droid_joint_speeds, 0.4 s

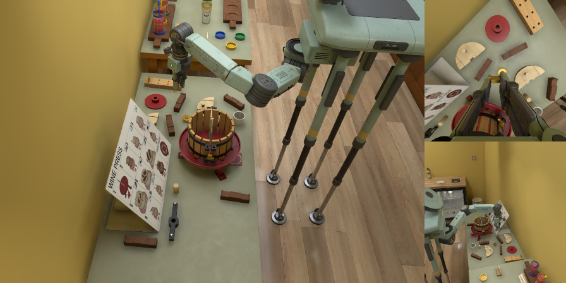R joints -62 104 74 95 74 99 5, 733 98 225, 7 -6 -100, -67 -75 0, 17. Torso joints 617. Base. Camera 623 1274 1180, -3 -67 -74, -100 -2 6

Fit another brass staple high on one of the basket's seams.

[-0.44, 0.11, -0.12, -0.12, -0.19, 0.16, 1.00, 1.00, 0.001, 0.000, 0.000, 0.000]
